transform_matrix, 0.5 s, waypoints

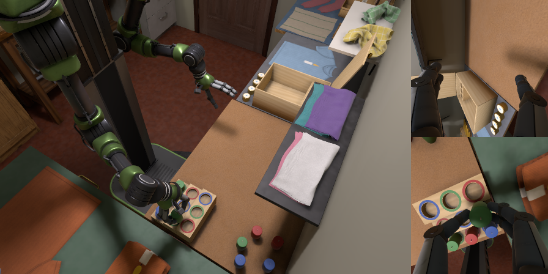R 478 -312 946, 20 -7 -98, -31 -95 0, 30, tips 0 -24 145, 12 22 147, -12 24 147. L 376 213 1001, 84 0 -54, -54 0 -84, 126, tips 0 75 145, 12 -75 147, -12 -74 147. Base. Camera 757 -571 1909, -31 50 -81, 86 51 -1
right matrix: 0.929 -0.310 0.201 0.478 -0.302 -0.951 -0.068 -0.312 0.212 0.002 -0.977 0.946; gripper: 0.030; thumb: 0.000 -0.024 0.145; index: 0.012 0.022 0.147; middle: -0.012 0.024 0.147
left matrix: 0.005 -0.545 0.839 0.376 -1.000 -0.003 0.003 0.213 0.001 -0.839 -0.545 1.001; gripper: 0.126; thumb: 0.000 0.075 0.145; index: 0.012 -0.075 0.147; middle: -0.012 -0.074 0.147
base: 0.000 0.000 0.000

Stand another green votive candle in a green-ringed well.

right matrix: 0.930 -0.311 0.197 0.461 -0.303 -0.951 -0.068 -0.312 0.209 0.004 -0.978 0.919; gripper: 0.015; thumb: 0.000 -0.013 0.142; index: 0.012 0.014 0.145; middle: -0.012 0.015 0.144
left matrix: 0.004 -0.544 0.839 0.376 -1.000 -0.003 0.003 0.213 0.001 -0.839 -0.544 1.001; thumb: 0.000 0.076 0.145; index: 0.012 -0.074 0.147; middle: -0.012 -0.074 0.146
